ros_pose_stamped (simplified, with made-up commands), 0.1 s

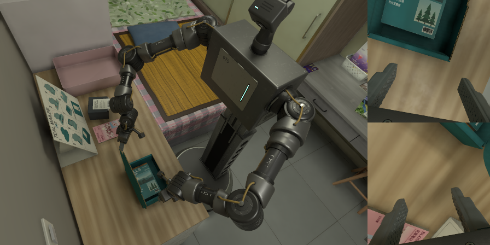R 539 -201 101, 22 4 -97, 69 70 19, 60. L 487 155 136, -1 -21 -98, -100 0 1, 84. Base. Camera 750 399 1227, -41 -40 -82, -82 56 14
right_pose: {position: {x: 0.5392, y: -0.2011, z: 0.1009}, orientation: {x: 0.384, y: 0.916, z: 0.062, w: 0.095}}
right_gripper: {position: 0.0604}
left_pose: {position: {x: 0.4869, y: 0.1546, z: 0.1359}, orientation: {x: 0.705, y: -0.702, z: 0.071, w: 0.075}}
left_gripper: {position: 0.0836}
base: {forward: 0.0000, left: 0.0000, turn_left: 0.000}

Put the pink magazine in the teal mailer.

right_pose: {position: {x: 0.5698, y: -0.2512, z: 0.0881}, orientation: {x: 0.286, y: 0.948, z: 0.041, w: 0.130}}
left_pose: {position: {x: 0.4866, y: 0.1549, z: 0.1359}, orientation: {x: 0.704, y: -0.702, z: 0.071, w: 0.075}}
base: {forward: -0.0001, left: 0.0000, turn_left: 0.000}
